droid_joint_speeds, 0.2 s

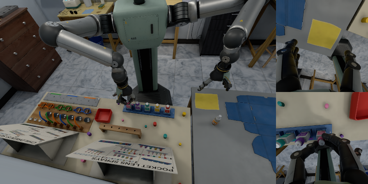R joints 115 27 -121 119 -63 11 -79, 445 -121 856, 0 0 -100, -21 -98 0, 16, tips 0 -18 144, 23 8 146, 0 16 146, -23 98 133. L joints 138 68 -141 121 -77 11 -131, 419 393 890, -1 0 -100, 4 -100 0, 126, tips 0 76 145, 23 -74 147, 0 -74 147, -23 -74 147. Torso joints 649. Base. Camera 916 24 1557, -60 -9 -79, 1 99 -12

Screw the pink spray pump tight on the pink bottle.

[-0.17, 0.03, 0.20, -0.07, -0.17, -0.04, 2.15, 1.00, 0.000, 0.009, -0.002, 0.000, -0.008, 0.002, 0.000, -0.005, 0.000, 0.000, -0.028, 0.026, 0.00, 0.00, 0.00, 0.00, 0.00, 0.00, 0.00, 0.00, 0.000, 0.000, 0.000, 0.000, 0.000, 0.000, 0.000, 0.000, 0.000, 0.000, 0.000, 0.000, -0.001, 0.000, 0.000, 0.00]
